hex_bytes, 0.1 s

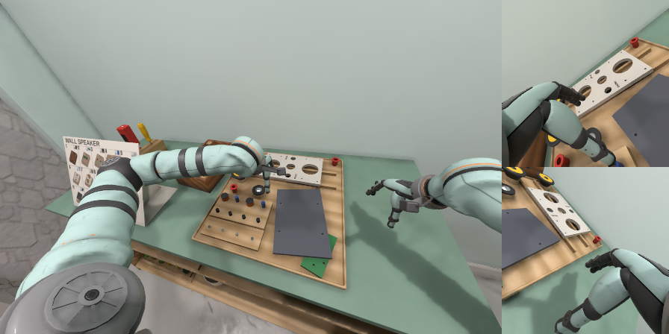R 282 413 284, -16 99 0, 3 0 100, 81, tips 13 -10 103, 18 89 104, 3 90 105. L 7 396 411, 13 99 4, -19 6 -98, 81, tips 13 10 103, 18 -89 104, 3 -90 105. Base. Head 34 29. Camera 525, -8 64 77, 99 13 0

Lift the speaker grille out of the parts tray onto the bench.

8ED87986C7FC82285D01E8008008008008008008008008007F88958E37CC80C7DD000800800800800800800800800800800800800800800
